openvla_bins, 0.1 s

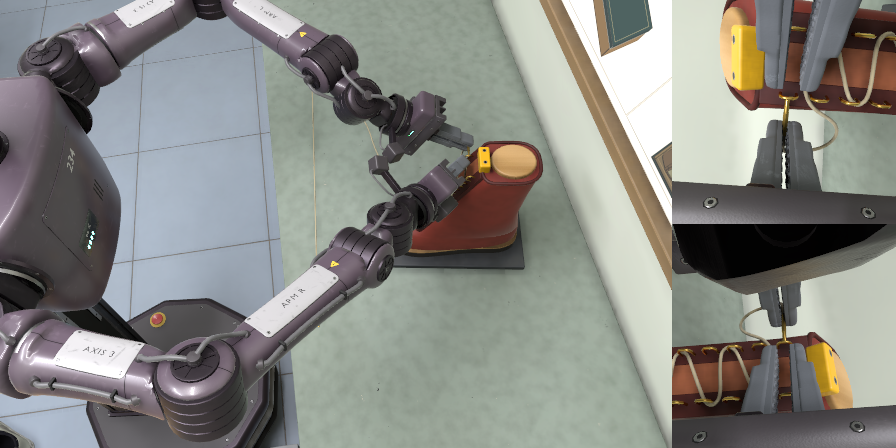R 207 -98 1024, 61 -51 60, 42 -44 -80, 9. L 224 -144 1057, 91 27 32, -42 44 80, 3. Base. Camera 1103, -8 -51 -86

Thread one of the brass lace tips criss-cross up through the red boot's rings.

129 127 129 128 128 128 21 128 130 126 128 128 128 0 128 128 128
